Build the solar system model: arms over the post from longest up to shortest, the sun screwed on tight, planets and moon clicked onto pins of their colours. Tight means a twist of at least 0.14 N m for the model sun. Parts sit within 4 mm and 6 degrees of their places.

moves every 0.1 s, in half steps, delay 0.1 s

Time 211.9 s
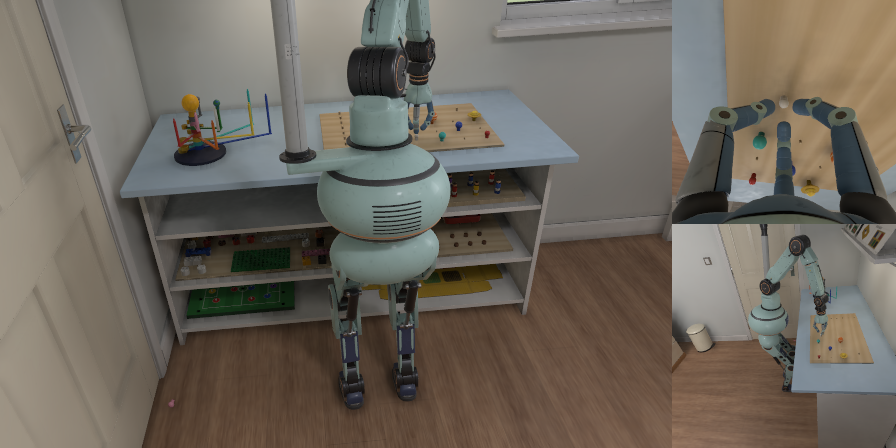C533 R561675666500600500521500598025t500480646i518510646m483510647e544532635

R498528499
R498514499
R500504500
hold
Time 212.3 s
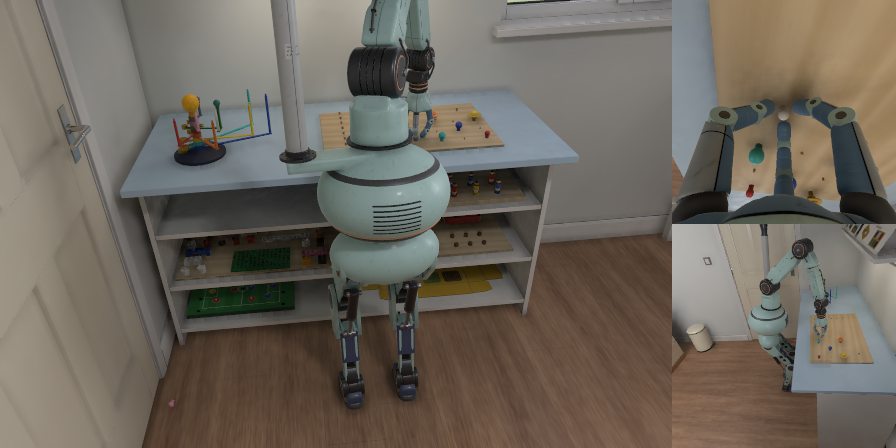C533 R561681666500600500521500598025t500480646i518510646m483510647e545536639

Rt500505500i496498500m505497500
hold
Rt500505500i496498500m505497500
Rt500505500i496498500m505497499
Rt500505500i496498500m505497500
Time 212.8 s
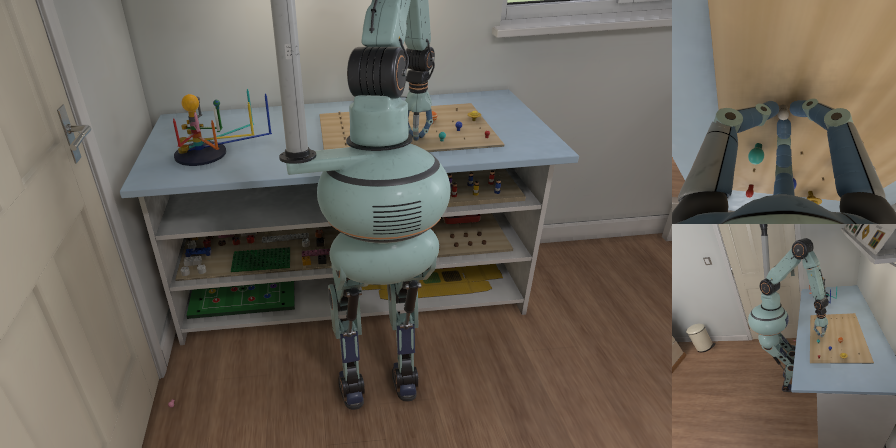C533 R561681666500600500521500598013t500486647i514508646m488507647e545536639

Rt500505500i496498500m505497500
Rt500501500i499500500m501499500
Rt500508496i490494494m511494493
Rt500516491i480488487m520488485
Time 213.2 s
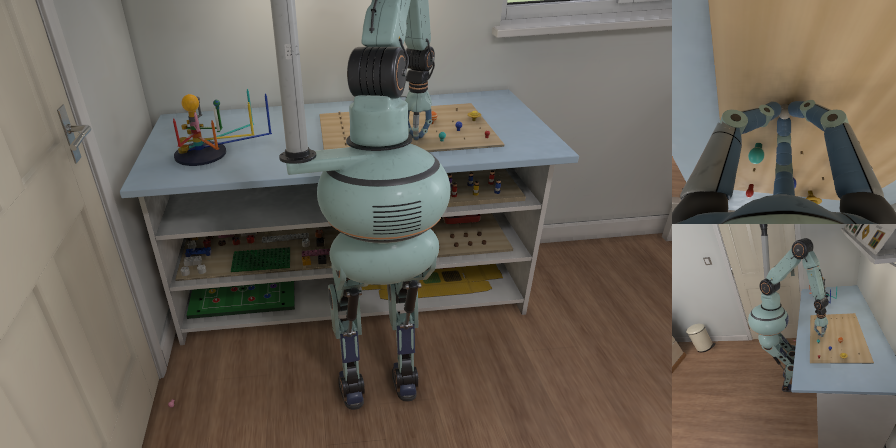C533 R561680666500600500521500598010t500487647i512507647m489506648e545536639

Rt500521487i474485481m526485479
Ri475486481
Rt500515491i482490488m518489487
Rt500514492i483490489m517490488
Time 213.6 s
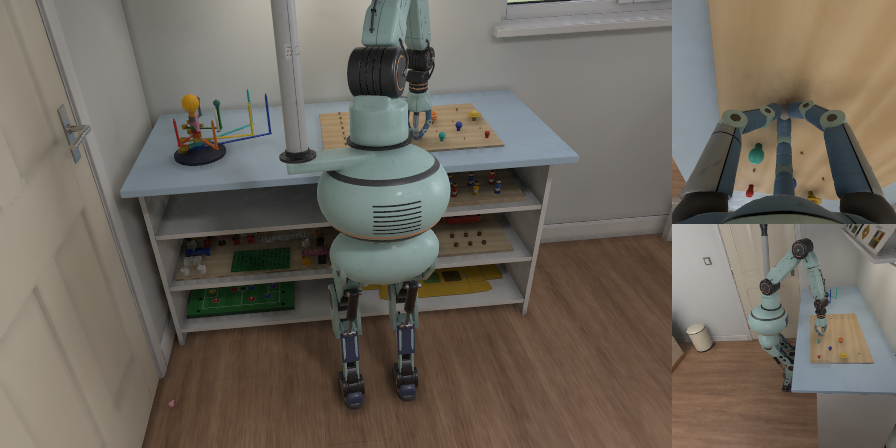C533 R561680666500600500521500598006t500489646i510506646m491505646e545536639

hold
Rt500514492
R500498500
R500486500
R500472500
R496466499
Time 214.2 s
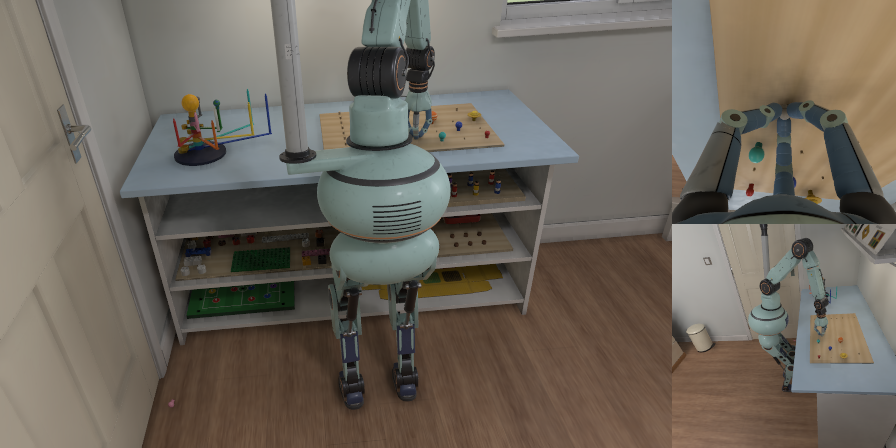C533 R561679666500600500521500598007t500489646i510506646m491506646e545535638

R487466498
R466474495
R444478496500498500500
R420478494
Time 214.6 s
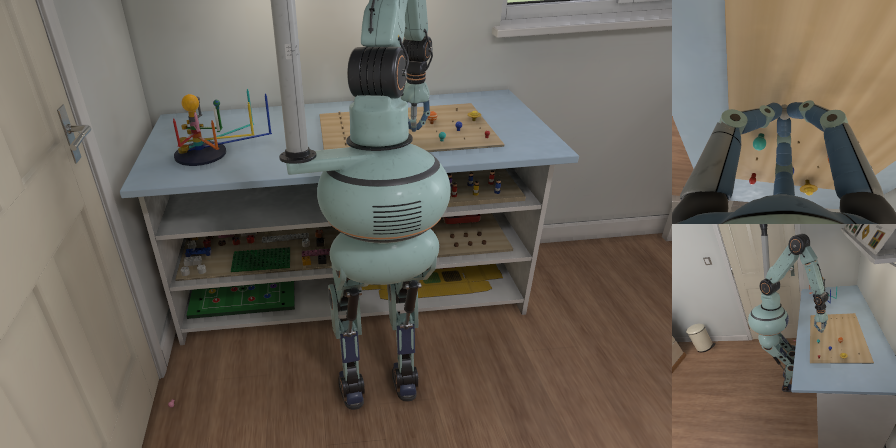C533 R558672666500600500521500598007t500489646i510506646m491506646e541530634

R405476491
R397476489499498502500t500515492i482489488m519489487
R394474490t500517490i480488485m521487484
R398474490t500519488i477486483m524486482
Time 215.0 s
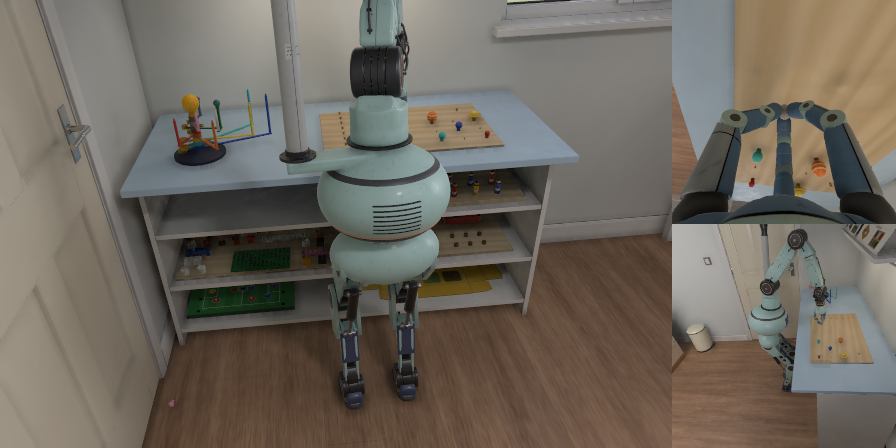C533 R538667664501600500520500598007t500489646i510506646m491505646e529524630

R398474490499498502500t500520488i476486482m525485481
R397476489m525486481
R395476491500498503500
R395474491
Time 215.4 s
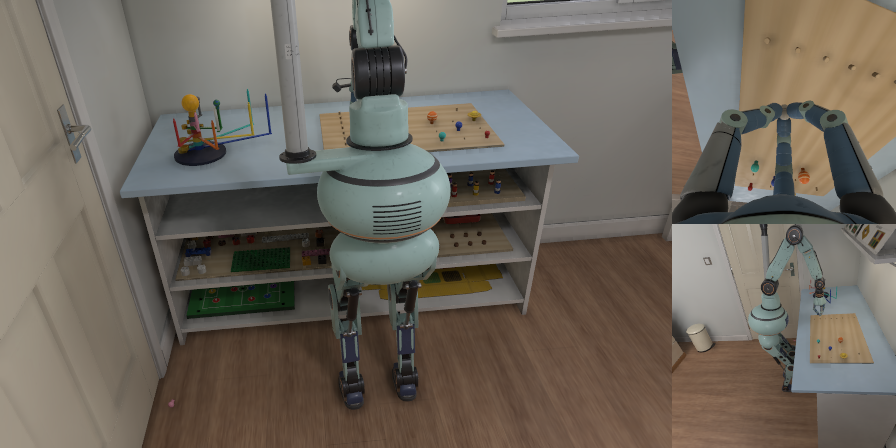C533 R516662662501600500519500598006t500489646i510506646m491505646e518520624

R394474490500498500500
R395474491500496500500
R394474493
R395474491499498502500
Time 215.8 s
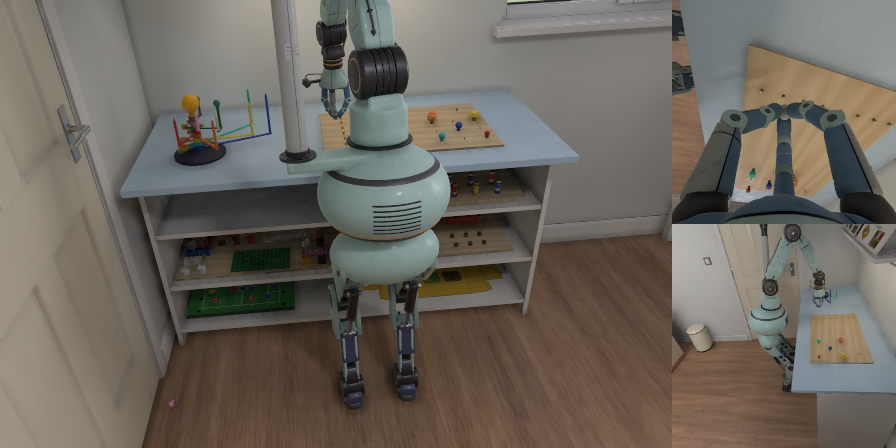C533 R493656659501600500517499599006t500489646i510506646m491505646e508518618

R397476489499498502500
R397476489
R395474491499498502500
R395474491499496502500
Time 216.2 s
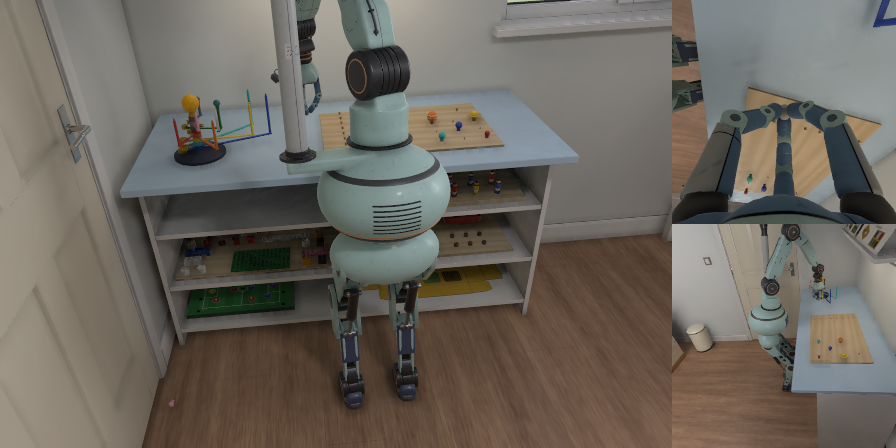C533 R467650657501600500515499599006t500489646i510506646m491505646e498518614

R397476492
R395474491
R395474491500498503500
R395474491t500517490i480487485m522487484
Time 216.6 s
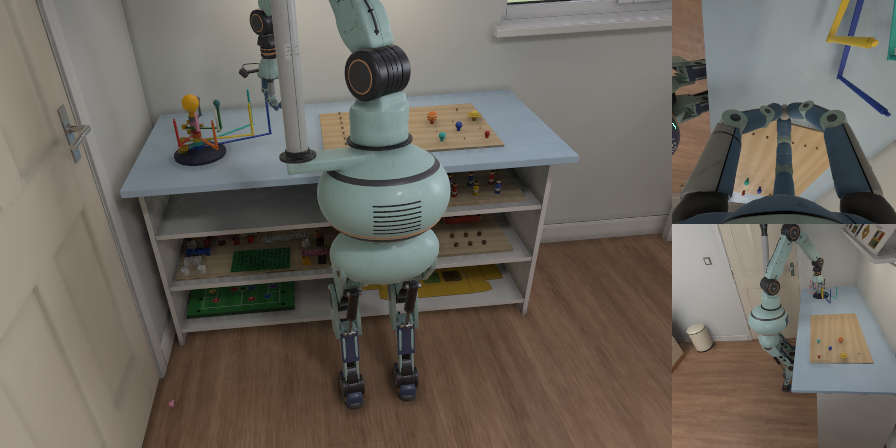C533 R447645655501600500514500599006t500489646i510506646m491505646e491520613

R395474491499498502500t500518489i478486484m523486482
R395474491499498502500t500517490i480487486m521487485
R395476491t500519489i478486484m523486483
R401476490t500520488i477486482m525485481
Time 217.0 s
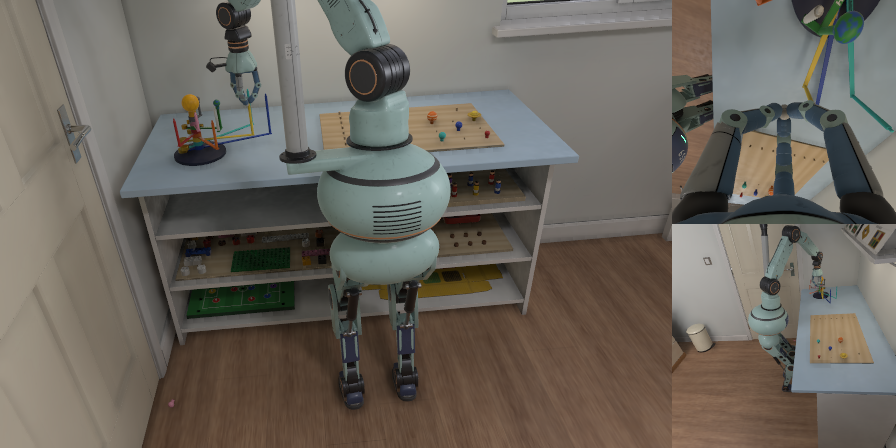C533 R424639653501600500512500599006t500489646i510506646m491505646e481524612

R408478490500498500500t500518490i479487485m522487484
R430482494t500514492i484490489m518489488
R454488496i483489488m519489487
R477494498500500503500i484490489m518489488
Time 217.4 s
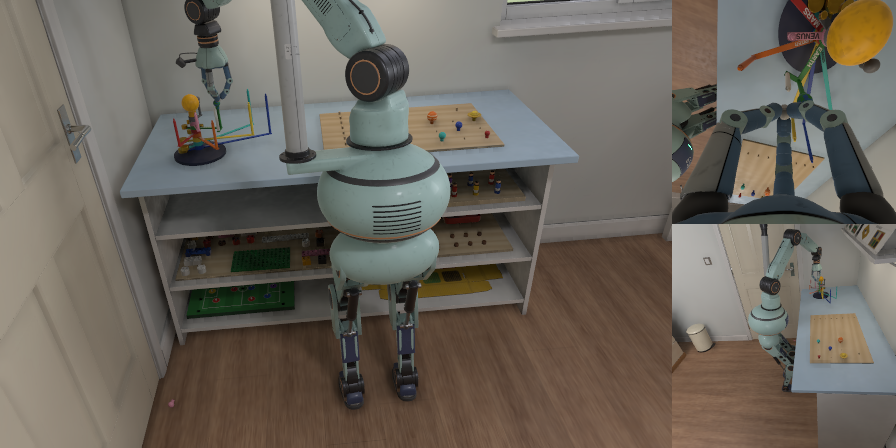C533 R404634651501600500511500599007t500489646i511506646m491505646e470532612

hold
hold
hold
R502514501
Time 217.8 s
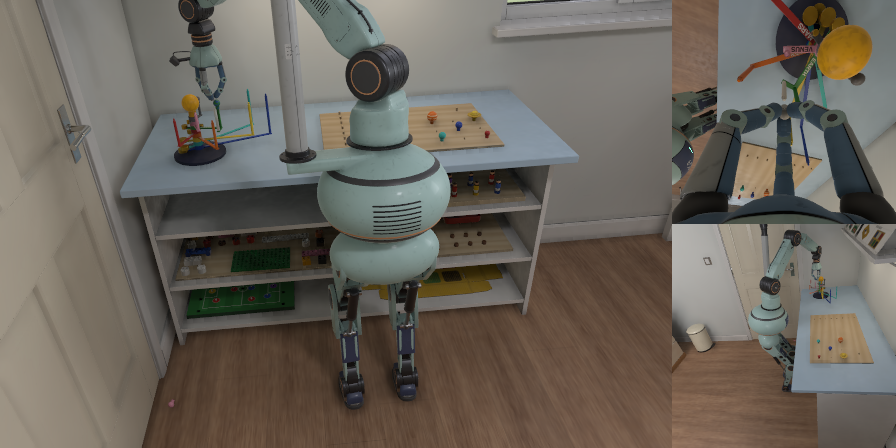C533 R402634651500600500511500599007t500489646i511506646m491505646e470532612

R504526501
R504530501
R503524500
R500520500
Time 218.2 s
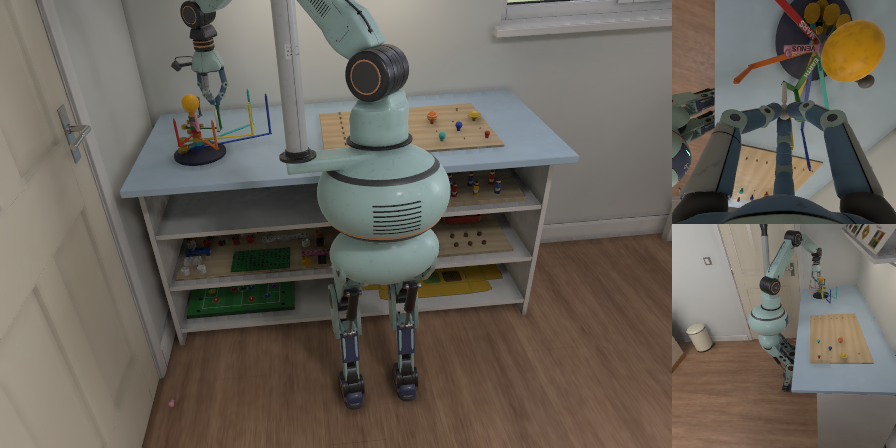C533 R403638651500600500511500599007t500489646i511506646m491505646e469533613

R499518502
R503516500503500507500
R508514496505500511500
R508512496504500508500
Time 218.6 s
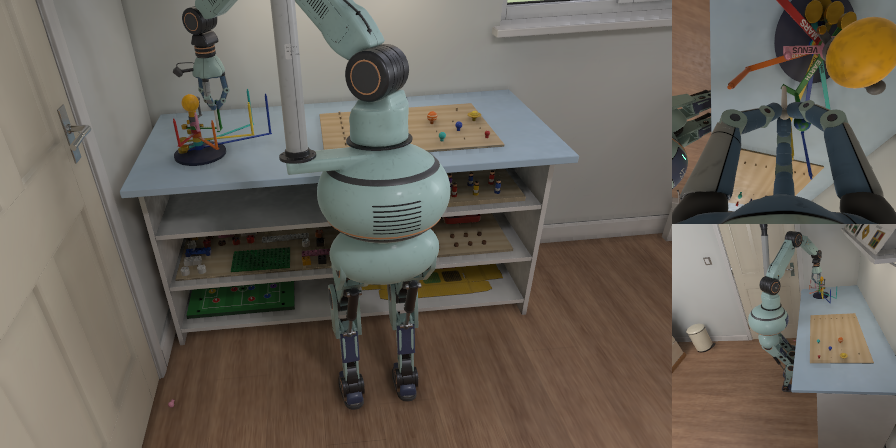C533 R403642651498600501511499599007t500489646i511506646m491505646e468534613

R504512498502500504500
R503514500500500503500t500516491i481488487m520488486
R503516500t500518489i479487485m522487483
R503514500t500520488i476486483m524485481
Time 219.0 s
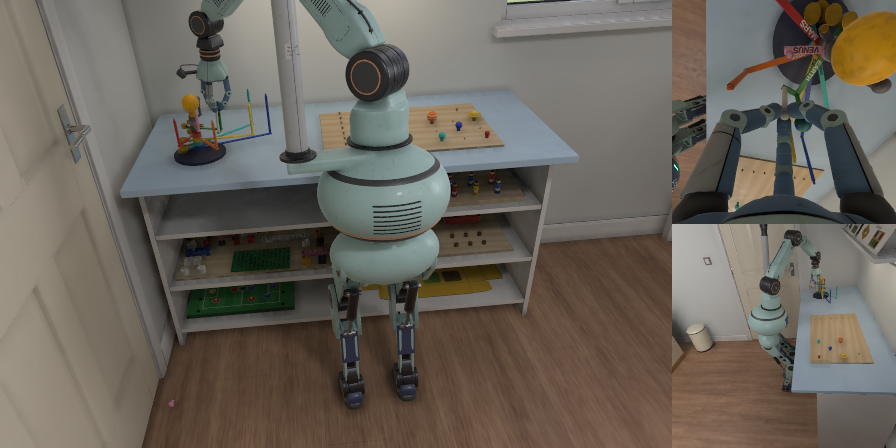C533 R404644650493600503511498599007t500489646i511506646m491505646e470532613

R500514500500500500500
R500512500
hold
R500510500
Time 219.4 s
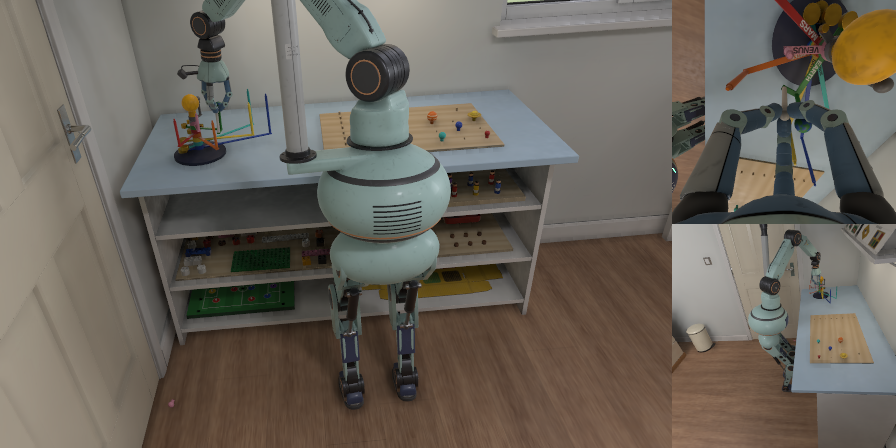C533 R404644650492600503511498599006t500489646i511506645m491505646e470532613

R500502500498500496500
R497494500497500493500
R493492503497500490500
R492490504495500489500
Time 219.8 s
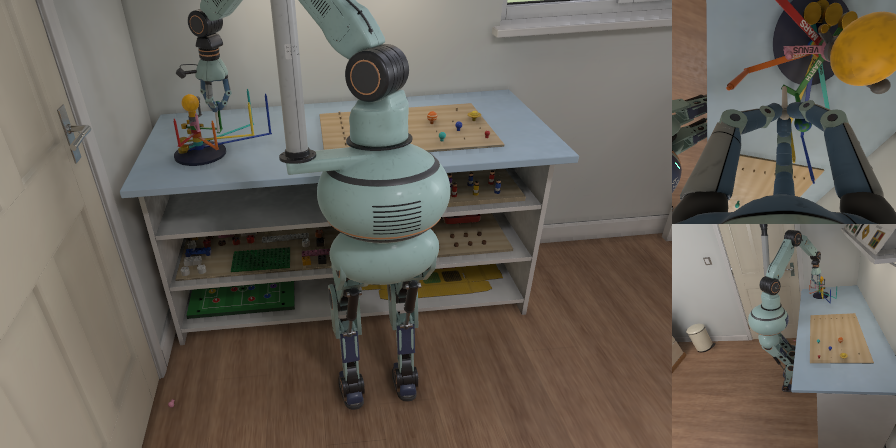C533 R403643650496600502511499599006t500489646i511506646m491505646e469533613

R493488503496500492500t500514492i483489489m517489488
R497488500m517489489
R500490500
Rt500516491i480488486m519488486
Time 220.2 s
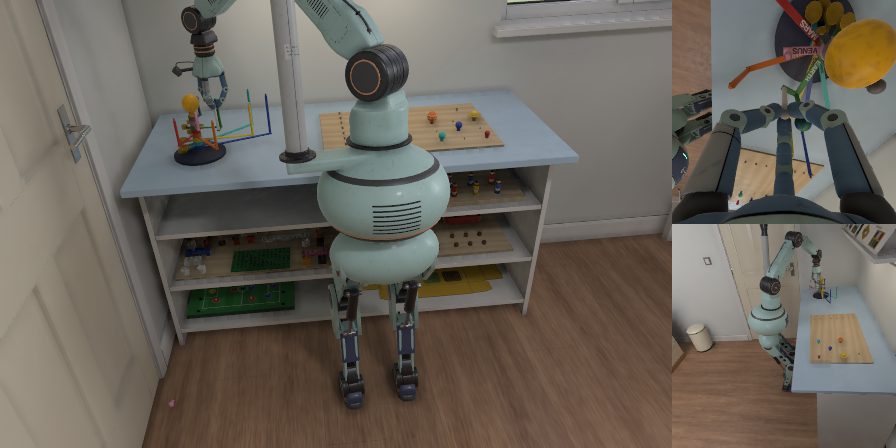C533 R402641651500600500511500599007t500489646i511506646m491506646e468534613

Rt500518490i478487484m521486484
Rt500520488i475485481m524485481
Ri475485482
R503500500
R503504500t500515491i481489487m518488487
Rt500505497i493496496m507496496
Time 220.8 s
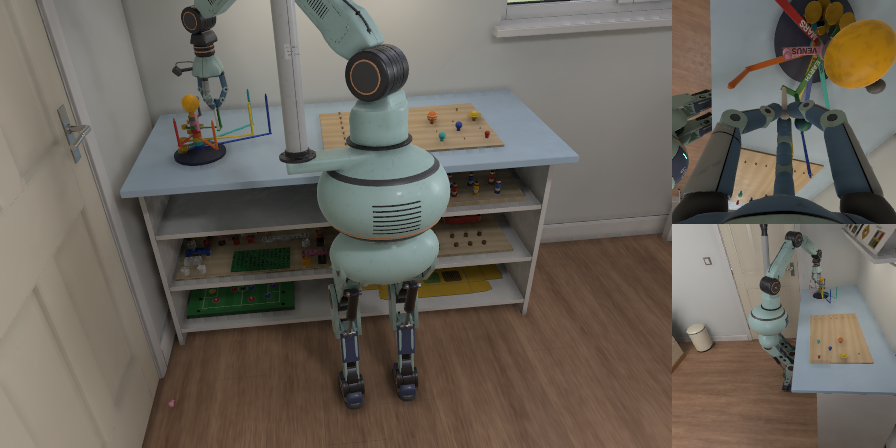C533 R402641651500600500511500599006t500489646i511506646m491505646e468534613

R501502498t500499500i501501500m499501500
Rt500497500i503502500m498502500
Rt500496500i504502500m496502500
Rt500494500i505503500m494503500
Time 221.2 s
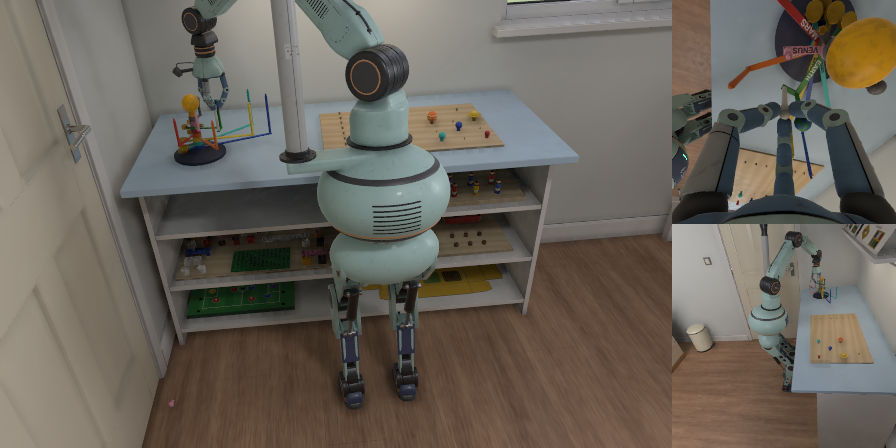C533 R402642651500600500511500599012t500486646i513508646m489507646e468534613

Ri503502500
hold
R500496500
R500482500
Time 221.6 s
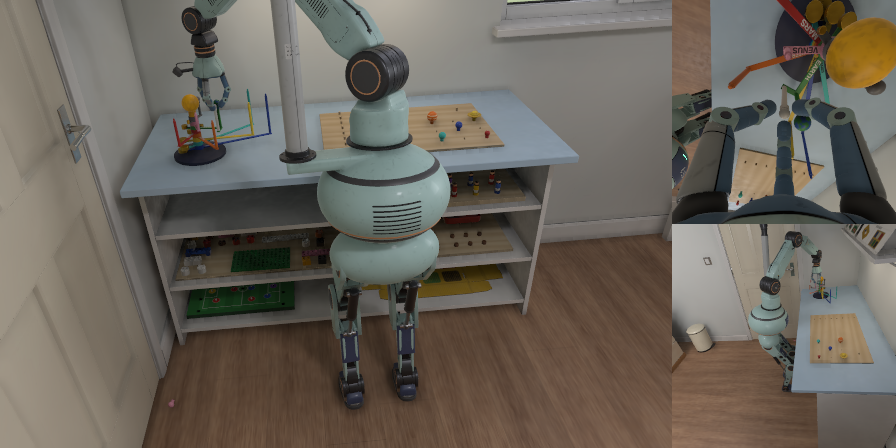C533 R402641651500600500511500599022t500481646i517510646m484510647e468534613

R503466500t500497500i503501500m497502500
R510466500
R522476501500502500500t500497500
R549492504500506500500
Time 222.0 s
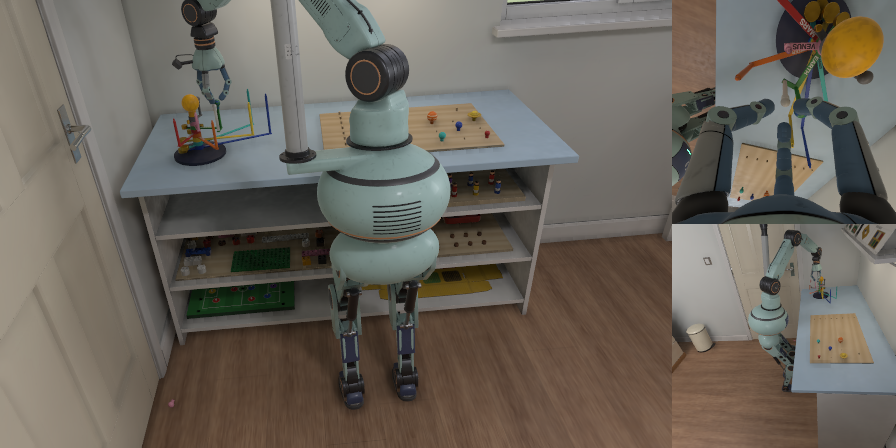C533 R404635651500600500511500599027t500478646i519511646m481511646e470532612

R575504505500508500500
R603514508500512500500
R620518508500516500500
R627518508498520499500
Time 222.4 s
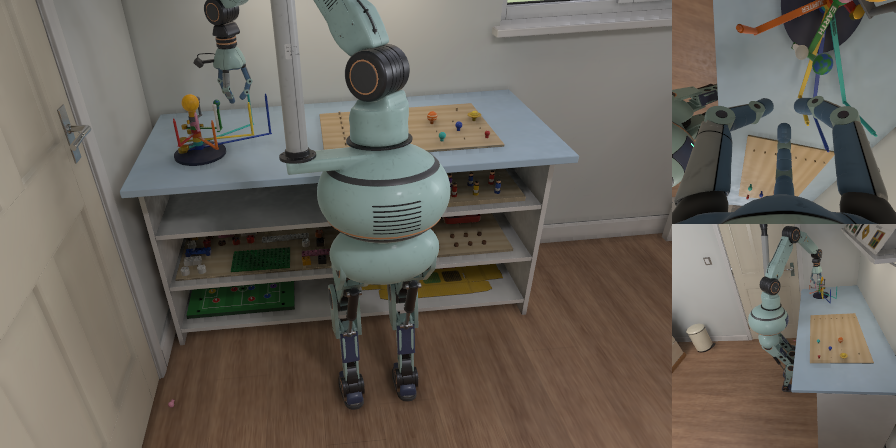C533 R422637652499600500519500598029t500477646i520511646m481511647e479525612

R630518508500522497500
R630518508500522497500
R629518507500524500500
R627518508500526500500
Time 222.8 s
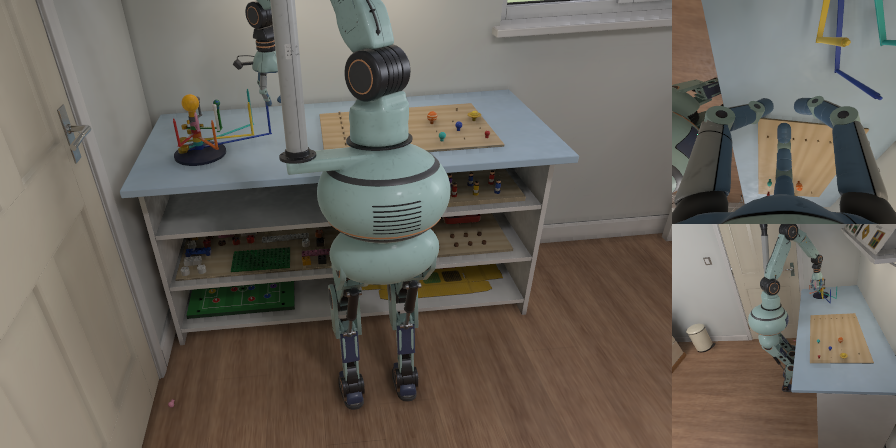C533 R450641654499600500534500594029t500477646i520511646m481511647e494517611

R630518508500526497500
R627518508500526497500
R627518508501528498500
R629518510501530498500
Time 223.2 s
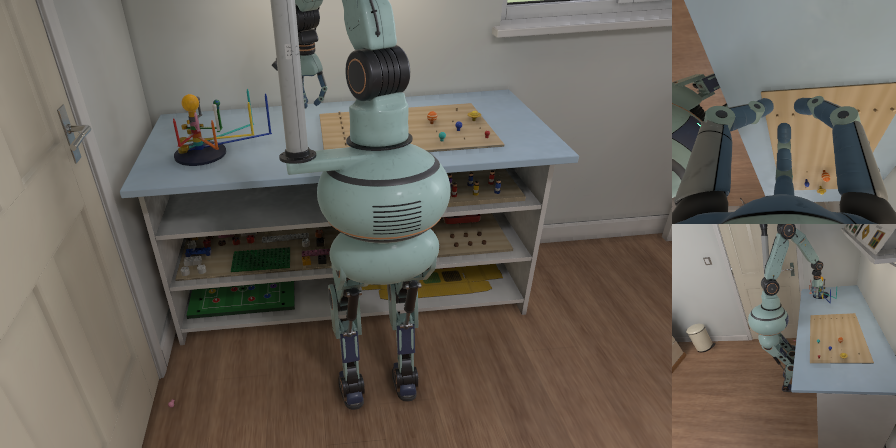C533 R479645656499600500553501585029t500477646i520511646m481511647e505514609

R629518510500530497500
R629518510500530497500
R629518510500530497500
R629518510501530498500
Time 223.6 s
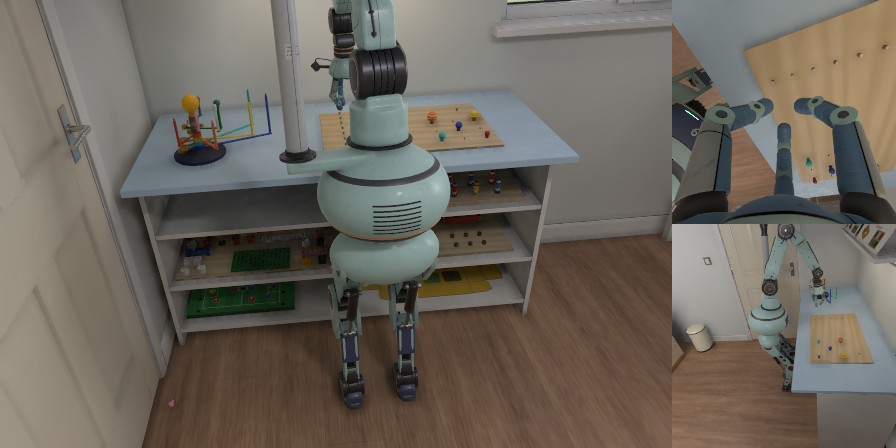C533 R507649657499600500571501571029t500477646i520511646m481511647e515513610

R629518510501530498500
R632518512500530497500
R632518512500530497500
R631518511500528497500
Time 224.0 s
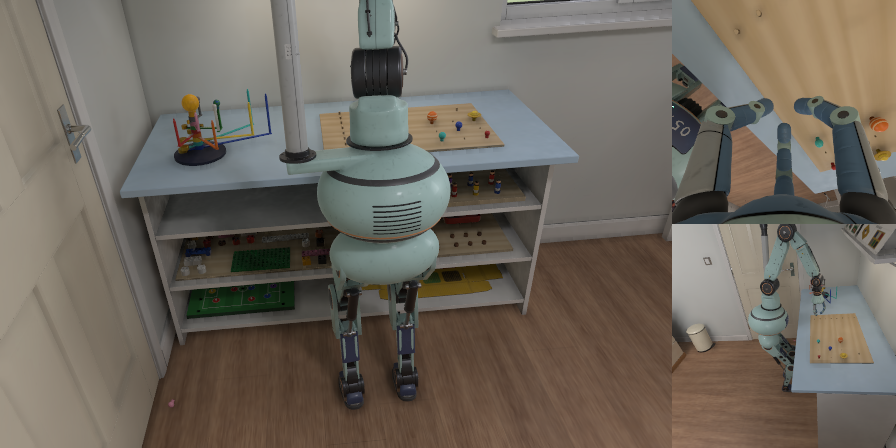C533 R535652659499600500585501553029t500477646i520511646m481511647e525514615

R629518510500526497500
R631520511500528497500
R631520511500526497500
R632520512501524498500
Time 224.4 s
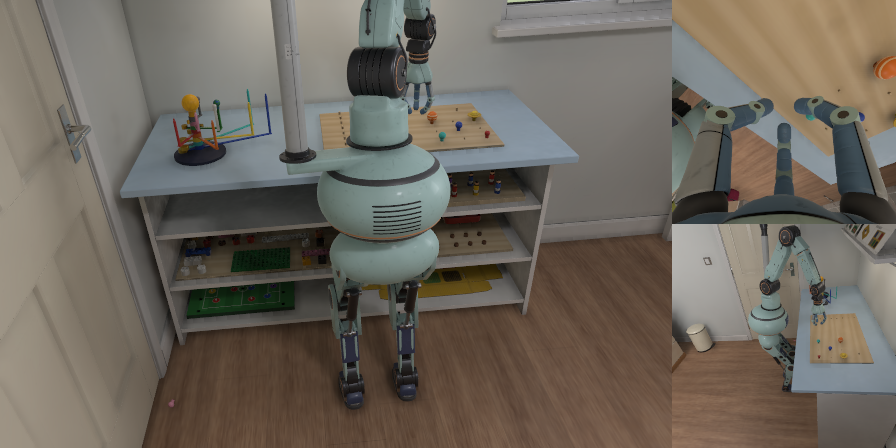C533 R563656661499600500594501534029t500477646i520511646m481511647e538519620

R632518512501524498500
R633518510500524497500
R631518511500520497500
R625518512501518498500
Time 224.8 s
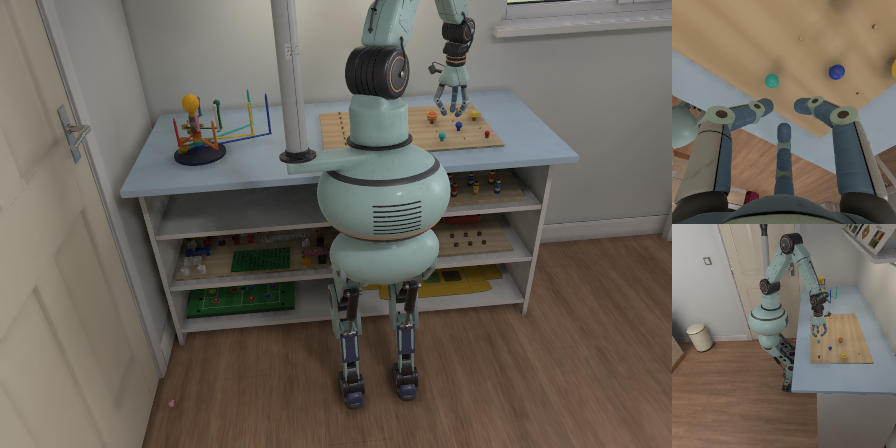C533 R592660663499600500599501517029t500477646i520511646m481511647e554527625

R621518511501516498500
R600516508500512497500
R573516506500508497500
R541518505
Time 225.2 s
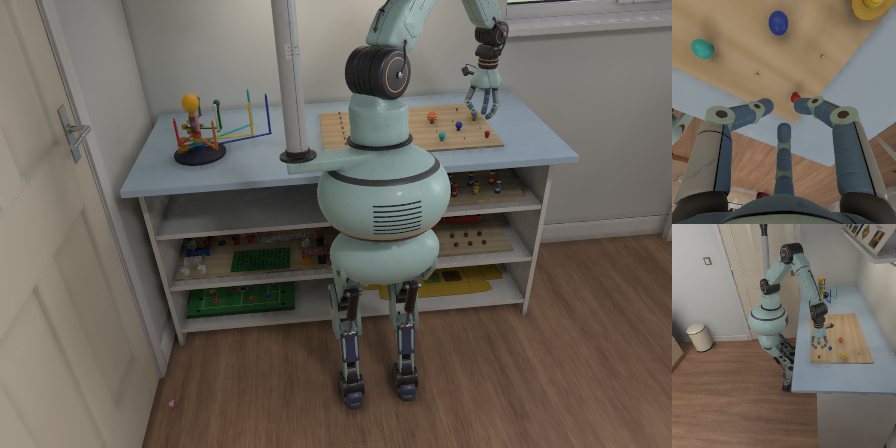C533 R615664664500600500600500506029t500477646i520511646m481512647e568536627

R518520503
R506514502500500500500
hold
hold
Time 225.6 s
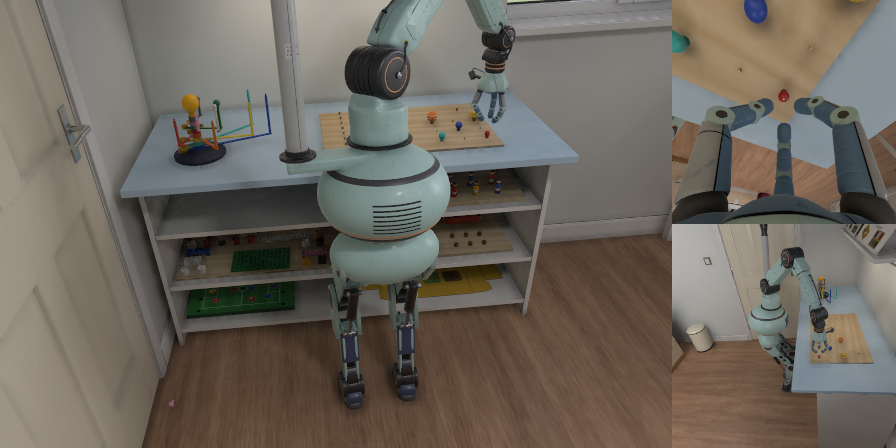C533 R619667665500600500600500505029t500477646i520511646m481512647e572541628

R500500500
R500502500
R500514500
R501530498
R501544498
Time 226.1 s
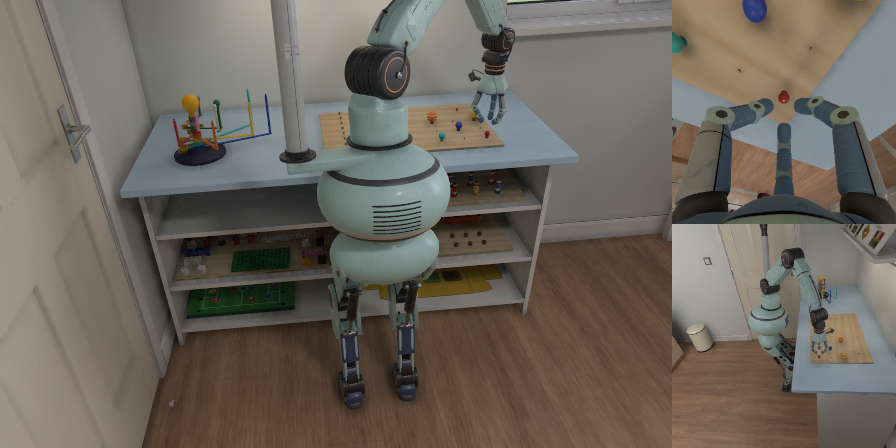C533 R619669665500600500600500505029t500477646i520511646m481512647e573542628

R498550499
R498540499
R500528500
R500514500
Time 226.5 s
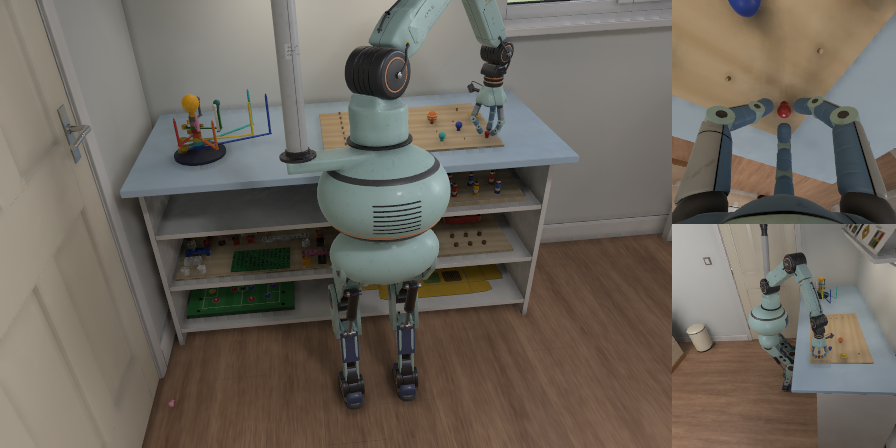C533 R619679664500600500600500505029t500477646i520511646m481512647e576547631

hold
hold
R500500500t500504500i496498500m504497500
hold
Rt500504500m504497500
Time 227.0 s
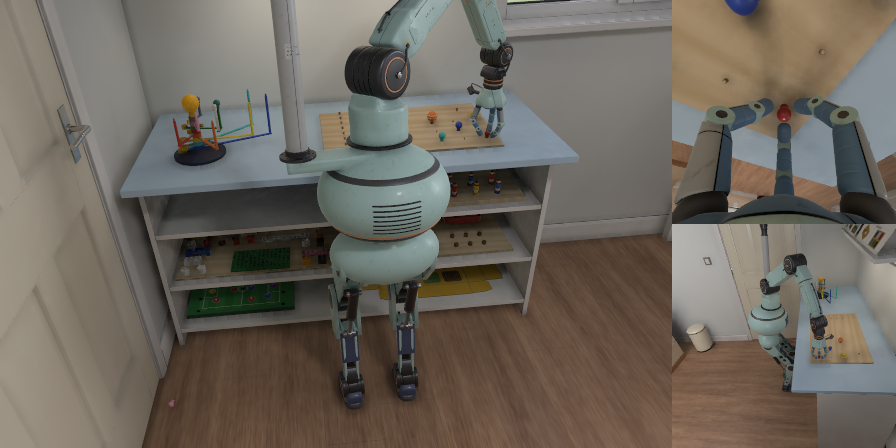C533 R619680664500600500600500505028t500478646i519510646m481511647e576549631

Rt500504500i496498500m505497500
Rt500504500i496498500
Rt500504500i496498500m505498500
Rt500504500i496498500m501500500
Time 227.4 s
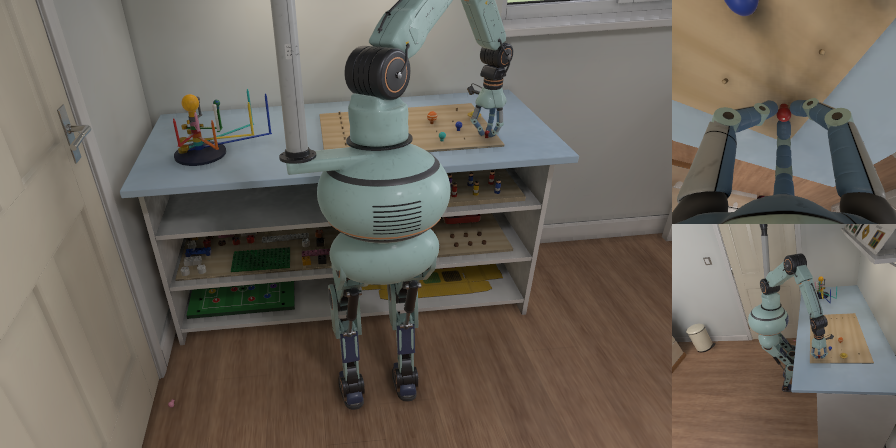C533 R619680664500600500600500505016t500484646i514508646m486508647e576549631

Rt500503499i495497498m506497497
Rt500511494i485492491m516491490
Rt500514492i481489488m520488487
Ri482490488
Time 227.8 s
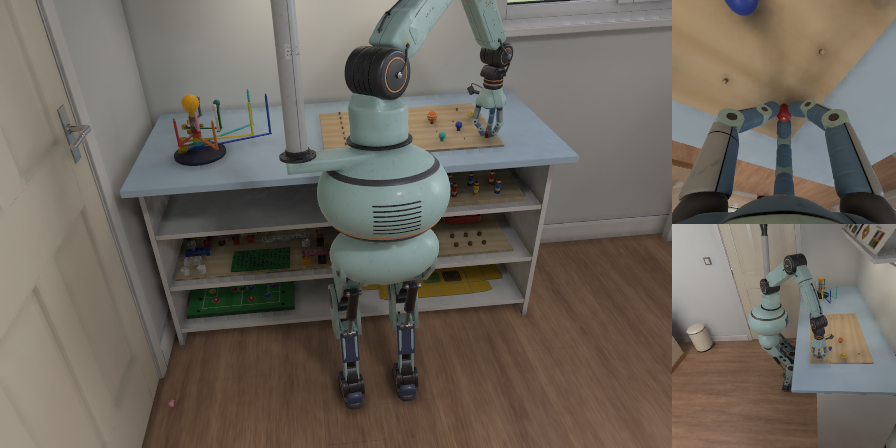C533 R619680664500600500600500505013t500486646i513507647m488507647e576549631

hold
hold
R500486500
R500470500
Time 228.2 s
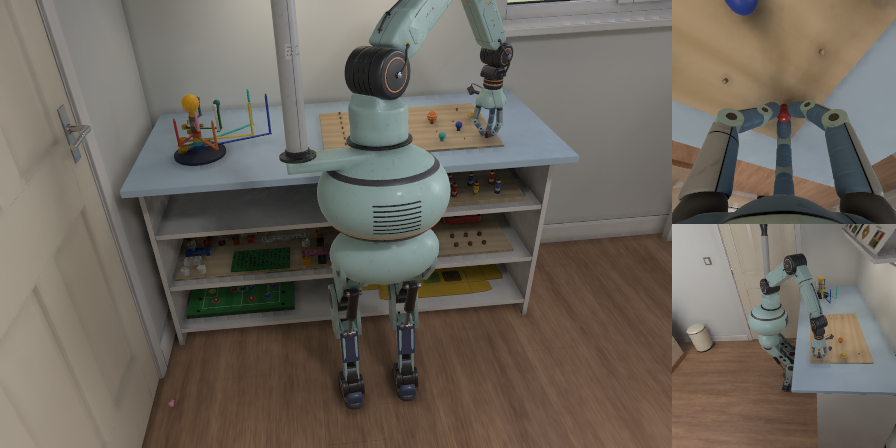C533 R619680664500600500600500505011t500486646i512507646m488507646e576548631

R494466498
R486468499
R464476499
R441482497
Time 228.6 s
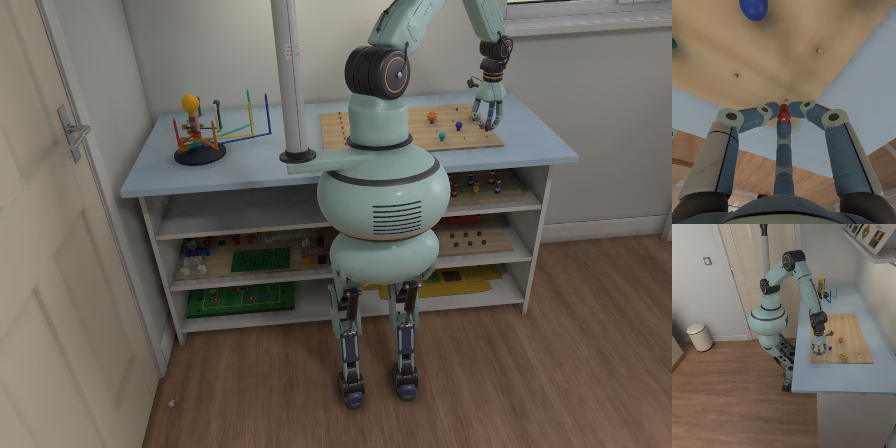C533 R618673664500600500600500505011t500486646i512507646m488507646e573544630

R418484495
R400484494500502500500
R395484495
R393484494
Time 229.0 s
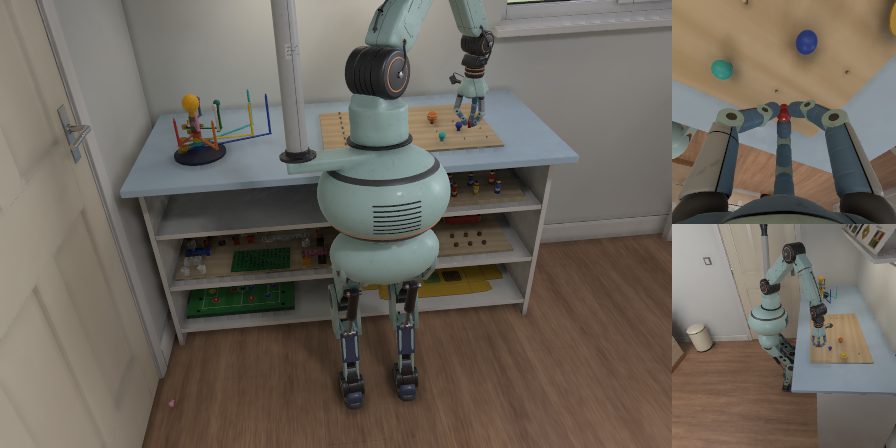C533 R601669663500600500600500505011t500486646i512507646m488507646e563535629

R394484493
R393484494
R393484494t500515492i480489487m521488486
R393482494t500513493i482490489m519489488
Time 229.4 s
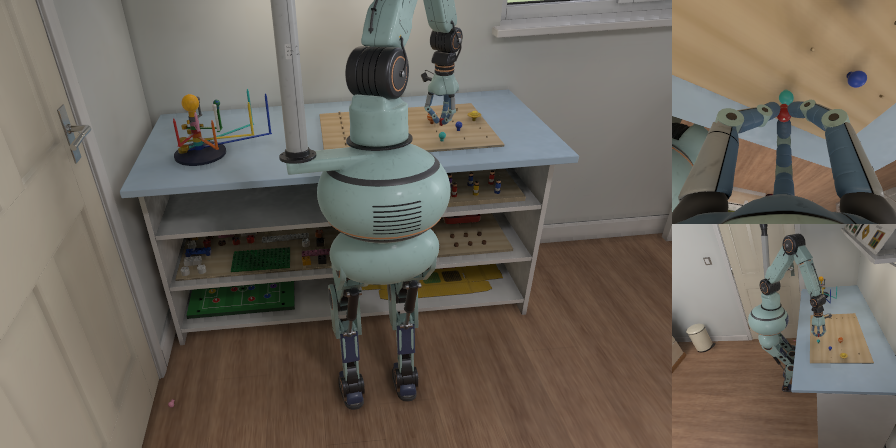C533 R578666662501600500600499505011t500486646i512507646m488507646e550527628

R395482495t500515492i480489487m520488486
R393484494499502502500t500517490i478488484m523486484
R391484493t500519489i476487482m525485482
R396482494
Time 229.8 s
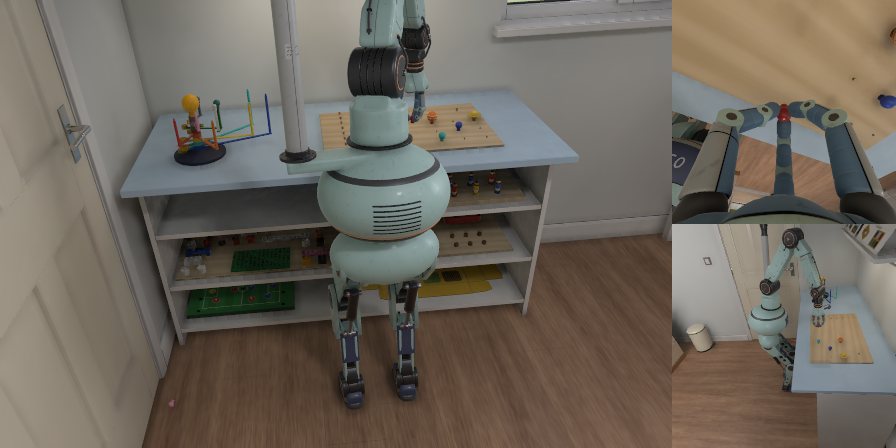C533 R554662660501600500600499504011t500486646i512507646m488507646e536521625

R396482494
R393484494i476487483
R391484493
R393484491500502503500
